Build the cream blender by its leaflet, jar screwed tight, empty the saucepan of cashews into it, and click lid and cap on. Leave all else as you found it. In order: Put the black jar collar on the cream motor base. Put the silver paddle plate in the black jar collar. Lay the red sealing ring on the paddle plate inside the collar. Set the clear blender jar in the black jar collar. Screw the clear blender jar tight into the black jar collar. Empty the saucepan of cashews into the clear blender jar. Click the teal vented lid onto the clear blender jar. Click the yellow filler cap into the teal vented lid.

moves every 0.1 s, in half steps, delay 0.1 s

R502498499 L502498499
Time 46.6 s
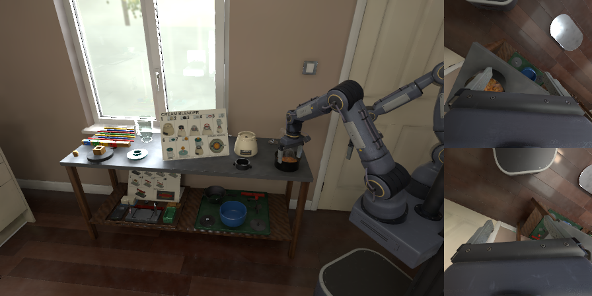C528 R678668540500600500411500455110e734557521 L588667529500600500411500455110e609565467

B502502504
B506507514
R499500498 B512514528
B517521542
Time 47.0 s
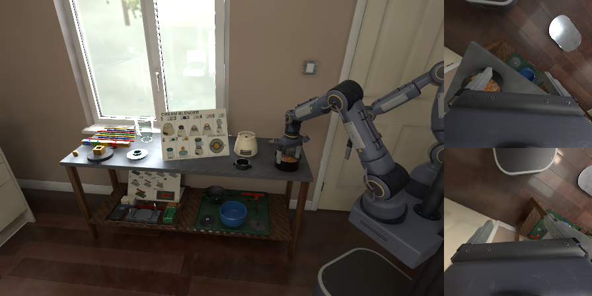C528 R674667540500600500412500453110e732557522 L584666527500600500412500453110e607565466

B522528554
B526533564
B529538572
B530540576
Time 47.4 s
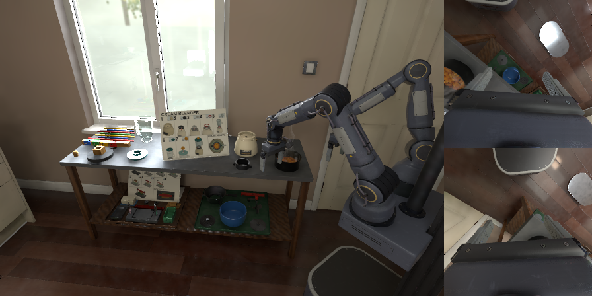C528 R640668536500600500422500437110e698557529 L554667506500600500422500437110e587565450

B530541578
B530540578
B529538575
B527535567
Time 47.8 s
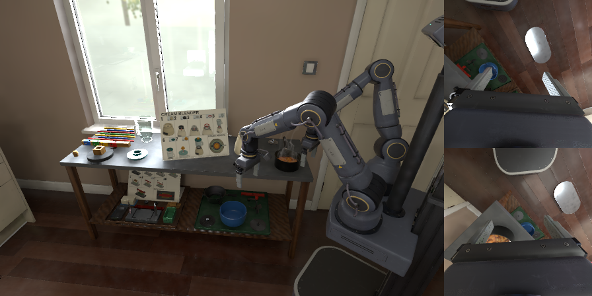C528 R606668525500600500436500423110e670557530 L528667479500600500436500423110e574565433

B524530557
B519523546
B513516532
B507509518
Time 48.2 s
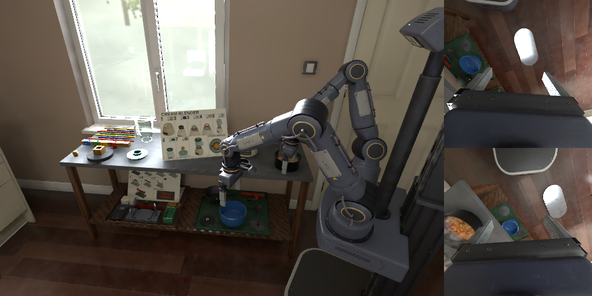C528 R581668511501600500449500414110e641557526 L510667454500600500449500414110e562565414

B506502511
B513495519
B524491532
B528490537
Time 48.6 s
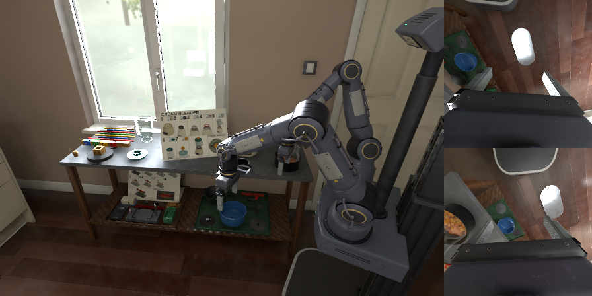C528 R575667510500600500453500412110e633557526 L507666449500600500453500412110e560565410

B520493527
hold
B501500503
B500500501
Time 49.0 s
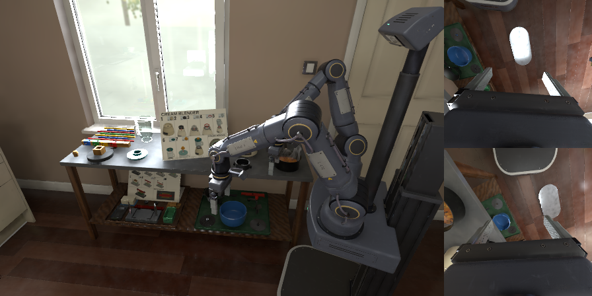C528 R566668511500600500459500409110e621557531 L502667445500600500459500409110e558565410

B503499503
B504499504
B505498506
B505498507
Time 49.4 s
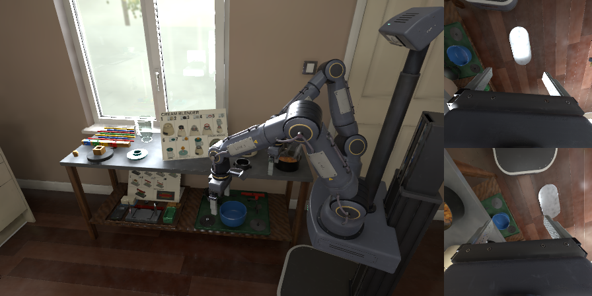C528 R564668511500600500460500408110e619557531 L501667445500600500460500408110e557565410

B506498508
B507498509
B508497510
B508497511
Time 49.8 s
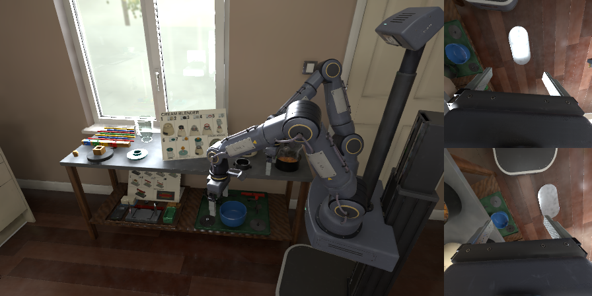C528 R561668511500600500462500408110e616557532 L500667443500600500462500408110e556565410

B508497512
B509497513
B510496513
B510496514
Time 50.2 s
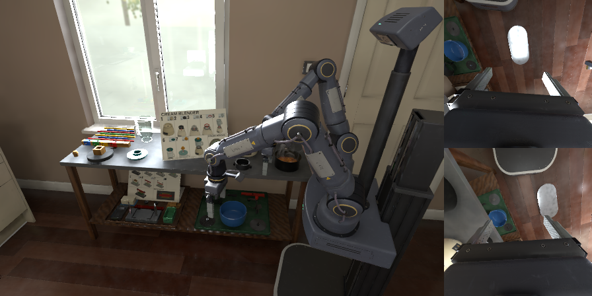C528 R556668510500600500465500406110e611557534 L497667441500600500465500406110e555565410

B510496514
B510497514
B511496514
B511496515
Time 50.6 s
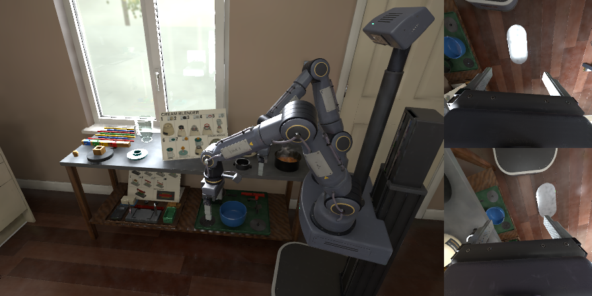C528 R551668510500600500469500405110e604557536 L495667438500600500469500405110e554565409

B511496516
B510497514
B510496514
B510496514
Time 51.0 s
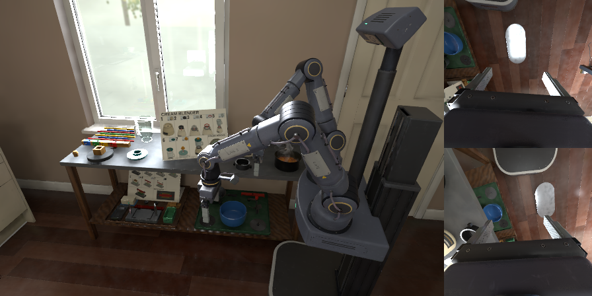C528 R545668509500600500473500404110e597557537 L492667435500600500473500404110e553565409

B510496514
B510497512
B509497512
B508497511
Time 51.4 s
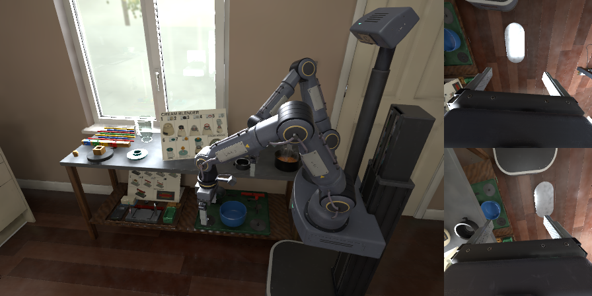C528 R540668509500600500477500403110e591557539 L490667433500600500477500403110e551565409

B507497510
B507498509
B506498509
B505498508
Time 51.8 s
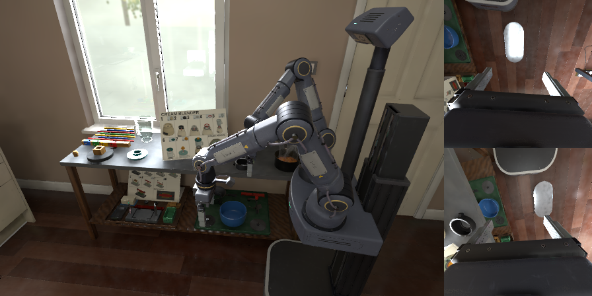C528 R536668508500600500480500402110e586557540 L488667430500600500480500402110e550565408

B505498506
B504499505
B503499504
hold
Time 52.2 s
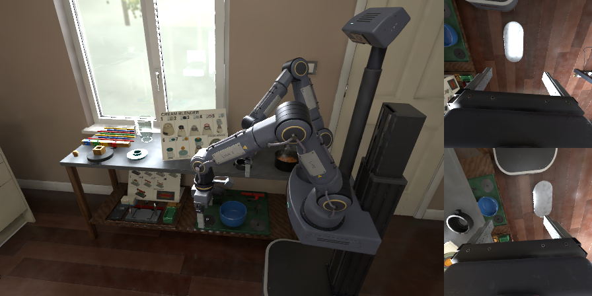C528 R534668507500600500481500402110e583557540 L487667429500600500481500402110e550565408

hold
hold
hold
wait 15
R501500528
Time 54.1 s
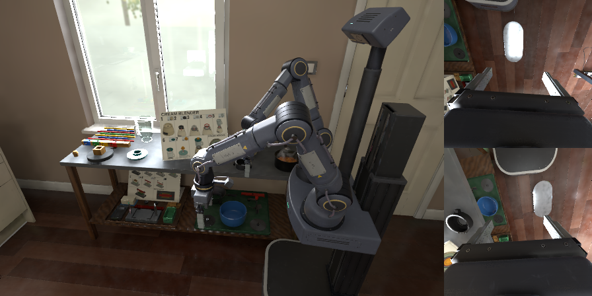C528 R534668507500600500482500402110e583557540 L487667429500600500482500402110e550565408

R501502558500502500500
R499508594500504500500
R498514614500506500500
R499520628500508500500
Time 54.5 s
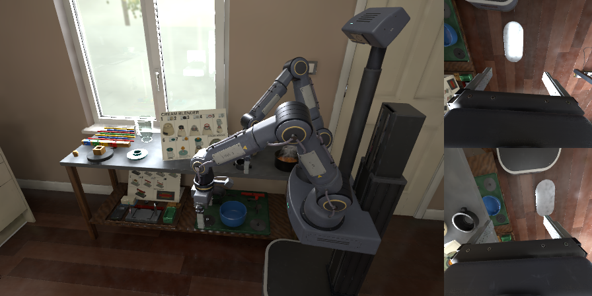C528 R534668518500600500480500402110e585557544 L487667429500600500481500402110e550565408

R499524628501510502500
R498528630501510502500
R497534629501508502500
R499538620500508500500
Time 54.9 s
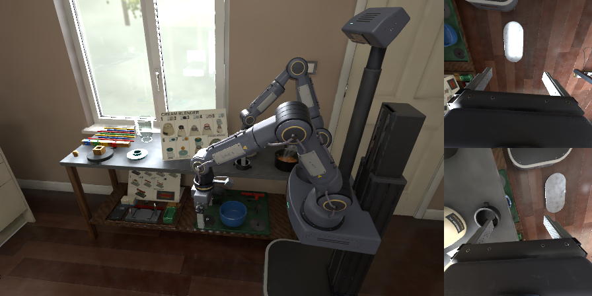C528 R533674544500600500474500403110e587559553 L487667429500600500482500402110e550565408

R498542612500508500500
R499538585
R499530555503502501500
R502516527
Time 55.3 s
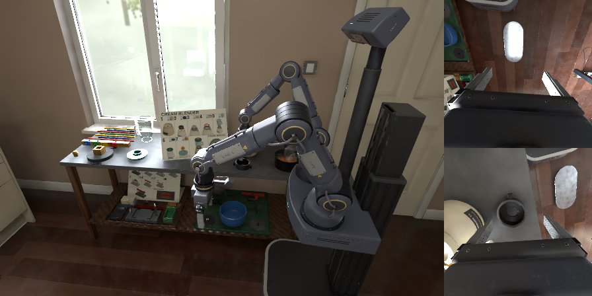C528 R532682567500600499470499405110e584564560 L487667429500600500482500402110e550565408

hold
hold
hold
hold
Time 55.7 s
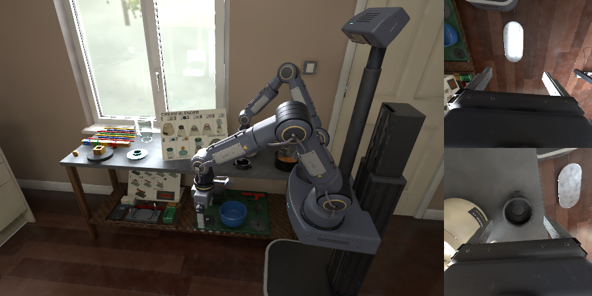C528 R532684570500600500469500405110e582565562 L487667429500600500481500402110e550565408

hold
hold
R502498499
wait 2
R502520499
R500542500
R500552500
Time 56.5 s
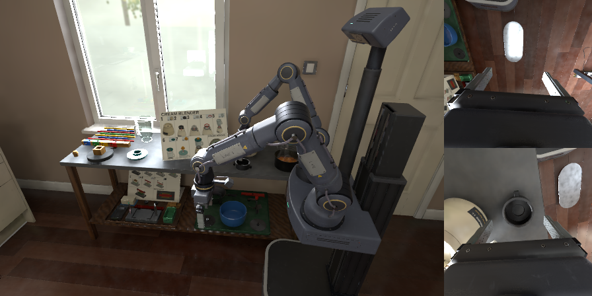C528 R532685570500600500469500405110e581566562 L487667429500600500482500402110e550565408

R500548500
R502542499
R502534499
R502520499
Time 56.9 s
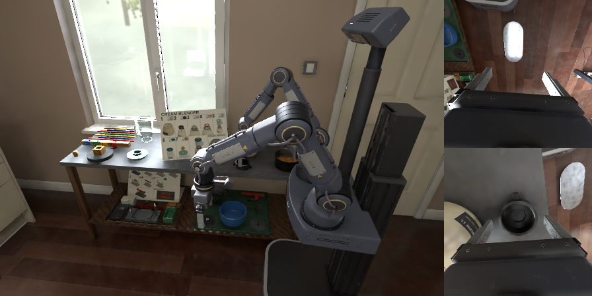C528 R532696570500600500469500405110e574571563 L487667429500600500482500402110e550565408

hold
hold
R503498501500500500460
R501498502500500500460
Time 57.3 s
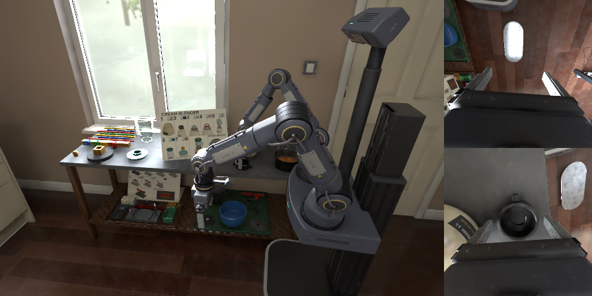C528 R532698570500600500469500405110e573572564 L487667429500600500482500402110e550565408

R500498500500500500460
hold
R502498499500500500460
R502500499500500500460
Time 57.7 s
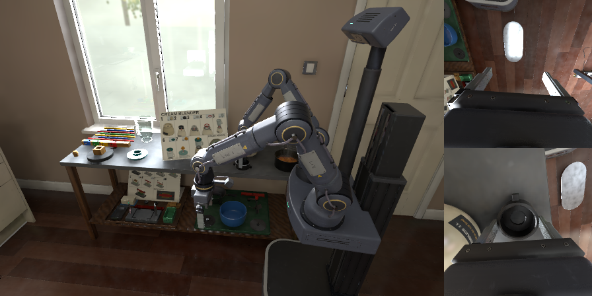C528 R532698570500600500469500405085e573572564 L487667429500600500482500402110e550565408

R502500499500500500490
R502500499500500500490
R502500499500500500490
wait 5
R502472499
R501440502
R503404508500496500500
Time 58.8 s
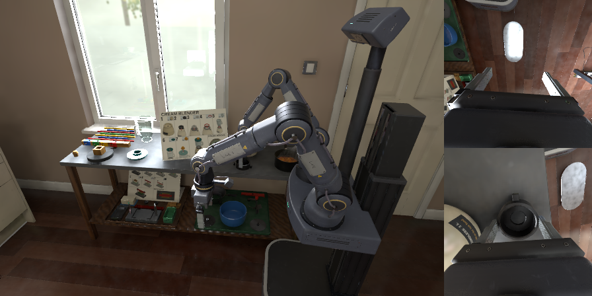C528 R532697570500600500469500405085e574572564 L487667429500600500482500402110e550565408

R505382516500492500500
R507374531500490500500
R511376548500490500500
R514386572500488500500
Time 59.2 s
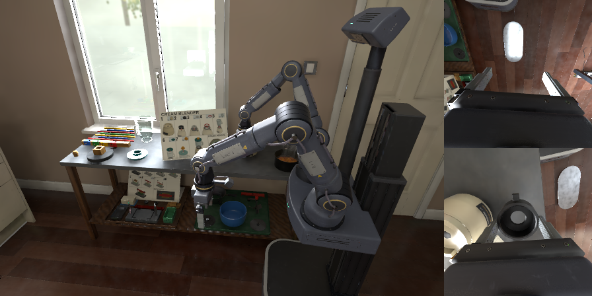C528 R533675573500600500473500404085e589562561 L487667429500600500482500402110e550565408

R518400590500488500500
R521426610500486500500
R523454617500488500500
R522490616500490500500
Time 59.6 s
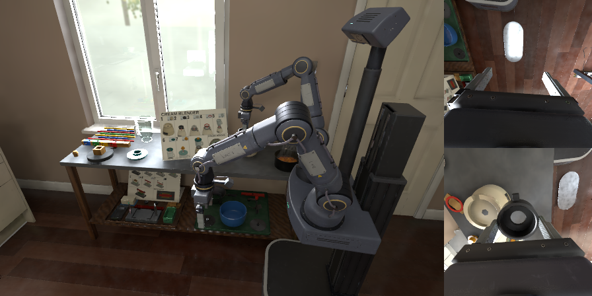C528 R536654591500600500482500402085e599559561 L487667429500600500482500402110e550565408

R520520601500492500500
R514540572502494499500
R509542541503496501500
R505526516
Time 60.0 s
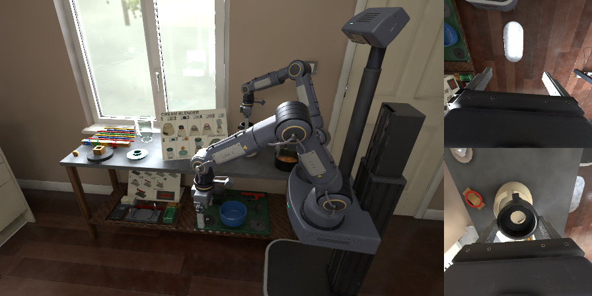C528 R540658612500600500488500401085e594565568 L487667429500600500482500402110e550565408

hold
R502498499
hold
R500502500
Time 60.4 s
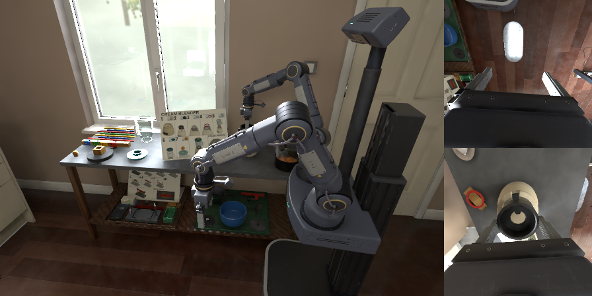C528 R540660614500600500489500401085e594565569 L487667429500600500481500402110e550565408

R499514498500498500500
R500526500500496500500
R502530499
R502526499500498500500
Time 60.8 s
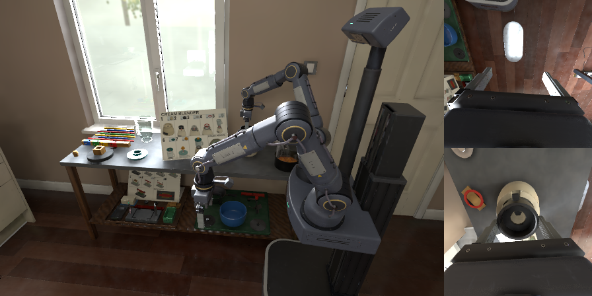C528 R540664614500600500491500400085e593566570 L487667429500600500482500402110e550565408

R501522497
R502520499
R502520499
R502520499
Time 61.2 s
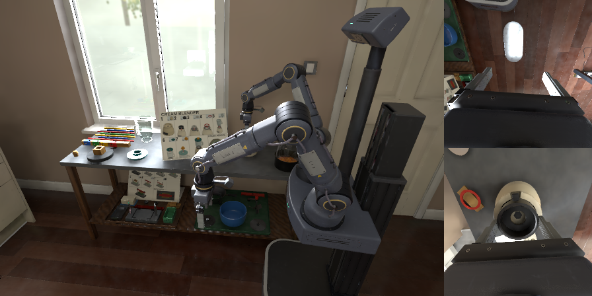C528 R540669614500600500491500400085e591568571 L487667429500600500482500402110e550565408

R502512499
hold
hold
R502498499
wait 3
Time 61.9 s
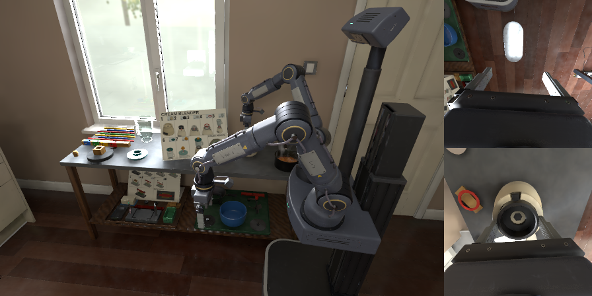C528 R540671614500600500491500400085e590568572 L487667429500600500482500402110e550565408

R502498499500500500516
hold
hold
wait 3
R502492499
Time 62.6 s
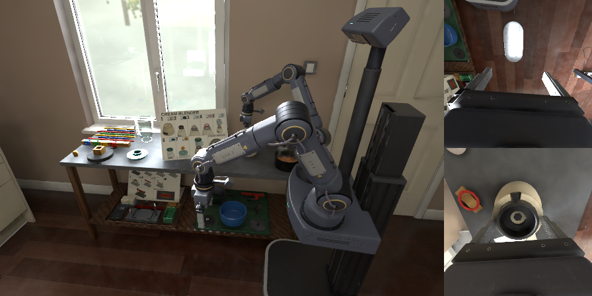C528 R540671614500600500491500400101e590568572 L487667429500600500482500402110e550565408

R502476499
R507464503
R521464511
R541470524500500500483
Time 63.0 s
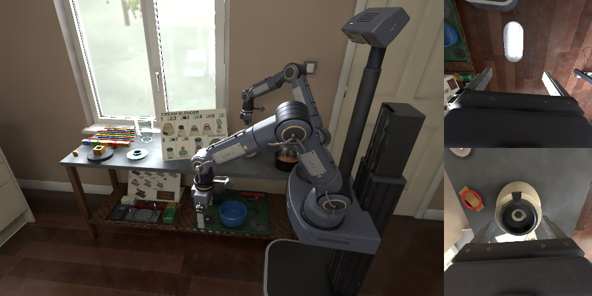C528 R541665615500600500491500400101e593566570 L487667429500600500482500402110e550565408

R568474542
R591480556500498500465
R604490565
R608500568500498500461
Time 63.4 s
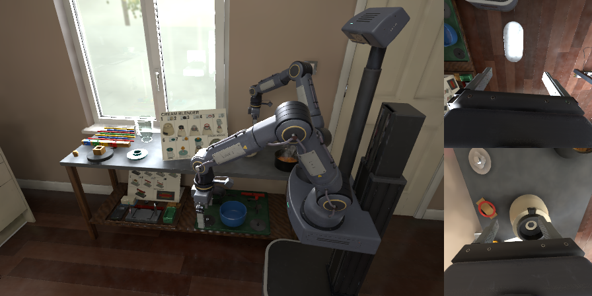C528 R555661624500600500492500400079e598565570 L487667429500600500481500402110e550565408

R608514568500498500500
R604528565500498500483
R602548562500498500500
R589564556
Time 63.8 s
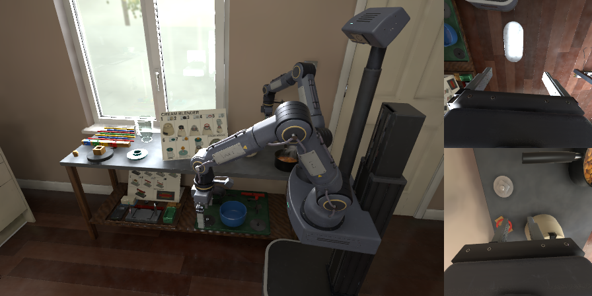C528 R577665638500600500493500400041e604567574 L487667429500600500482500402110e549565408

R571578543
R549576531502498499500
R528560515
R516540507
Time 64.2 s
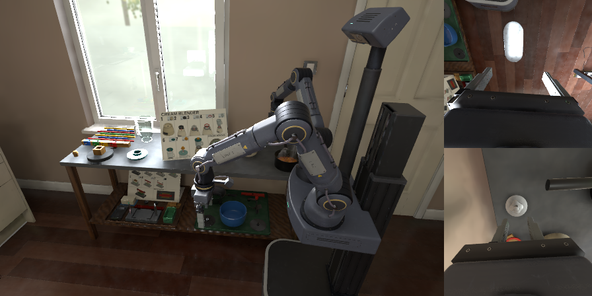C528 R590681646500600499494499400041e605575584 L487667429500600500482500402110e549565408

R506518501
hold
hold
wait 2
R502518499
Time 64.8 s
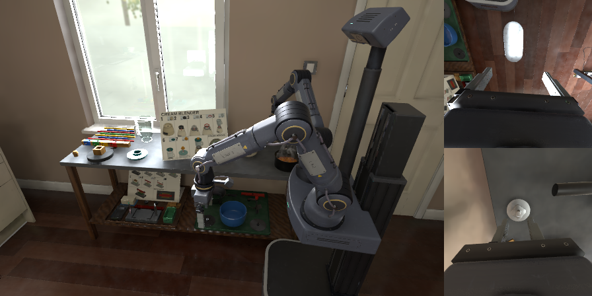C528 R591685647500600500494500400041e604578586 L487667429500600500481500402110e549565408

R502538499
R501548497
R499542498
R501538497
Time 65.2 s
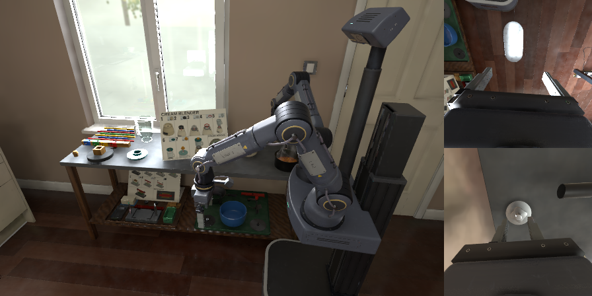C528 R591691647500600500494500400041e604581589 L487667429500600500482500402110e549565408

R502532499
R502518499
hold
R502498499
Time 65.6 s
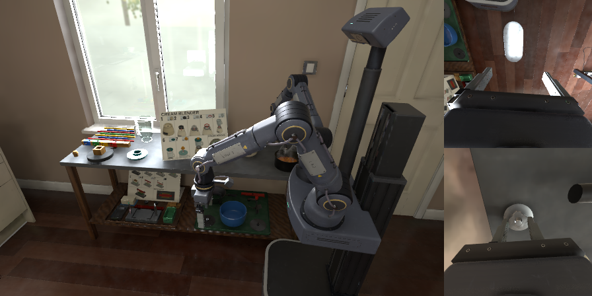C528 R591698647500600500494500400041e603585591 L487667429500600500482500402110e549565408

R501498497500500500460
hold
hold
R502498499
hold
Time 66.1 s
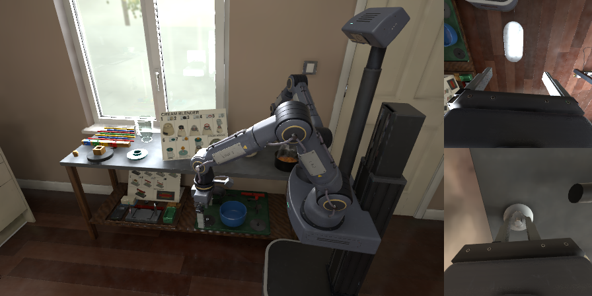C528 R591698647500600500494500400025e603585591 L487667429500600500482500402110e549565408

hold
hold
hold
R502474499
R500446496
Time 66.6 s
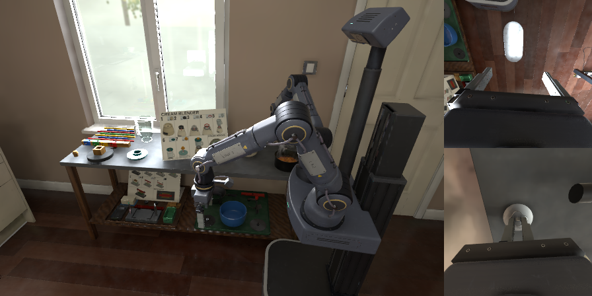C528 R591698647500600500494500400015e603585592 L487667429500600500482500402110e549565408

R489416490
R474398481
R455392469
R440396460
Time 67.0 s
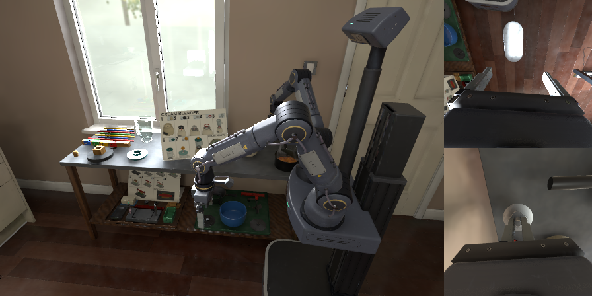C528 R587680644500600500494500400015e604576585 L487667429500600500482500402110e549565408

R427408451
R420414443
R414424440
R408432439
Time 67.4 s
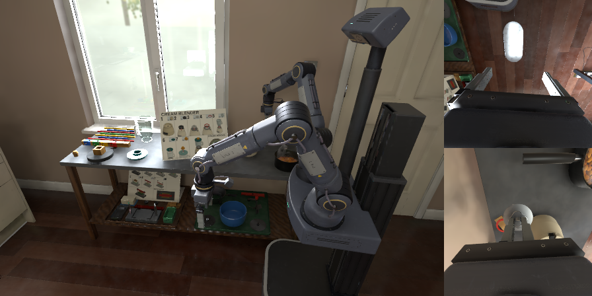C528 R570660633500600500494500400015e603565572 L487667429500600500482500402110e549565408

R405446437
R403458435
R407480437
R415500442
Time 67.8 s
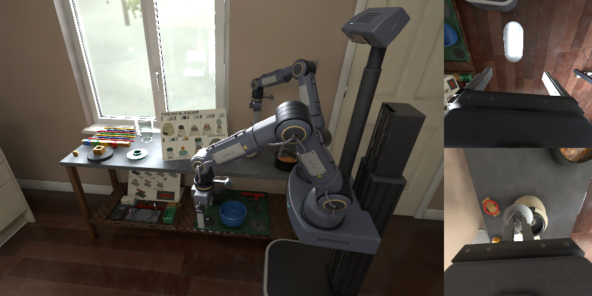C528 R552652621501600500494500400015e601563568 L487667429500600500481500402110e549565408

R439520458
R464526475
R485520488
R497508495
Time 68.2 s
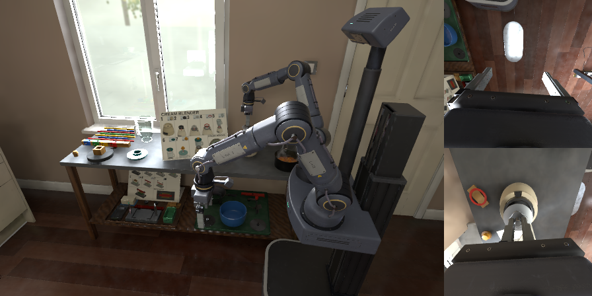C528 R540656614501600500494500400015e595564568 L487667429500600500481500402110e550565408

hold
R502498499
R502500499
R500512500
R500528500
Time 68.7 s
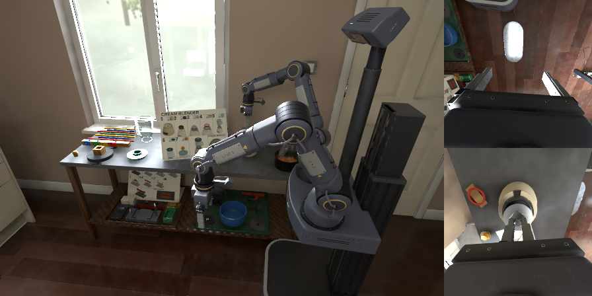C528 R540656614500600500494500400015e595564568 L487667429500600500482500402110e550565408

R502532499
R501528497501500502500
R501522497
R502522499
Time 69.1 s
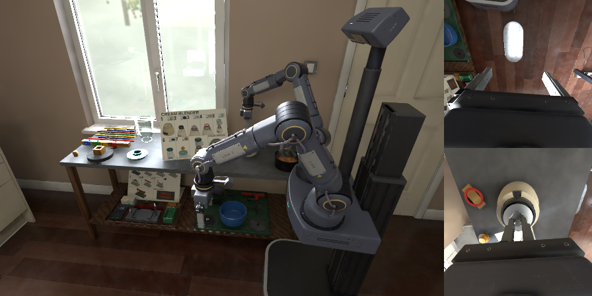C528 R540663614500600500494500400015e593566570 L487667429500600500482500402110e550565408

R502522499
R502522499
R502522499
R502522499
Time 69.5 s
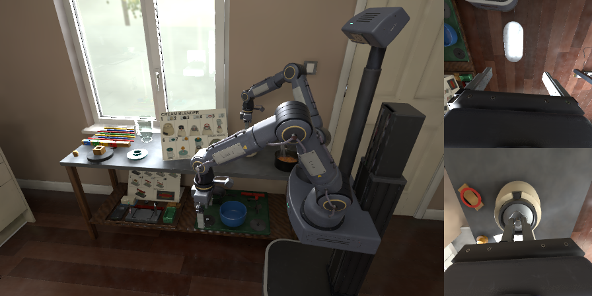C528 R540667614500600500494500400015e592567571 L487667429500600500482500402110e550565408

R502512499
hold
R502502499
hold
R502498499
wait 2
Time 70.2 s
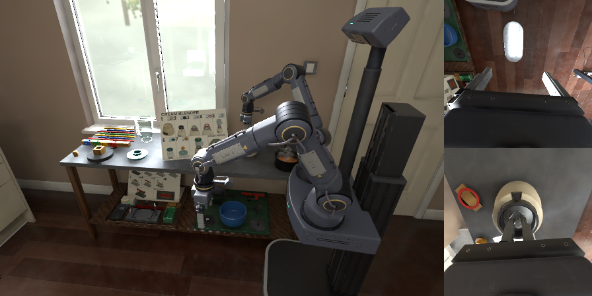C528 R540670614500600500494500400015e591568572 L487667429500600500482500402110e550565408

hold
R502498499500500500512
hold
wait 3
R501478502
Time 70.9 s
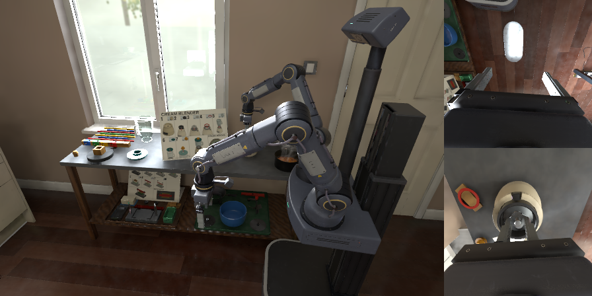C528 R540670614500600500494500400027e591568572 L487667429500600500482500402110e550565408

R503454505
R510442527
R519446557500500500495
R530472594
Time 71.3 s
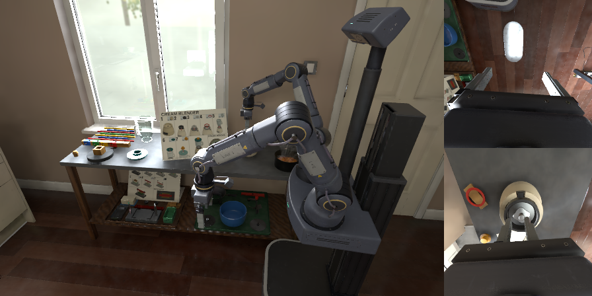C528 R541661618500600500494500400027e593567571 L487667429500600500482500402110e550565408

R536502619500500500492
R539538628
R537566621
R528590595
